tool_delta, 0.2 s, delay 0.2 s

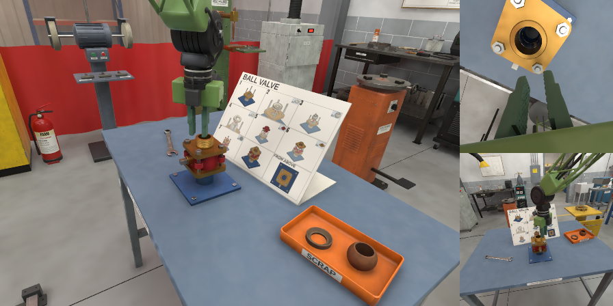R -66 290 618, 0 100 0, 97 0 -22, 21. Base. Camera 466, 2 48 88, 100 -5 0

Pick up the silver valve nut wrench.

R501499501500500500500 B539567489
